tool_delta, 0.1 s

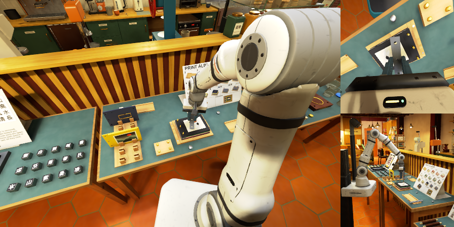R 118 556 449, 0 100 0, -99 0 10, 23. Base. Head 9 49. Camera 667, 0 75 66, 100 0 0

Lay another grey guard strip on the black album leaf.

R510535500499500463477 B500500500 E500500
